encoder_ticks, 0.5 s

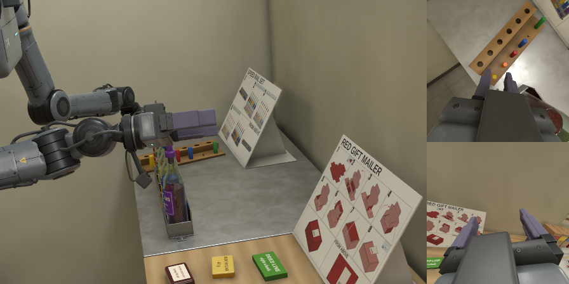R joints -33 29 2 133 22 -15 -8, 459 -365 464, 99 -13 3, -13 -87 47, 94. L joints 8 5 57 75 -4 -53 -10, 382 672 121, 36 37 -86, 70 -71 -1, 32. Torso joints 634. Base. Camera 315 -1421 788, 13 94 -32, 98 -17 -9
1670,2377,2068,3566,2302,1883,1961,94,2144,2104,2701,2905,2004,1440,1931,32,634,0,0,2048

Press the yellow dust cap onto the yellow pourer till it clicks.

1671,2377,2068,3566,2302,1883,1961,94,2151,2125,2702,2801,2002,1524,1929,32,634,0,0,2048
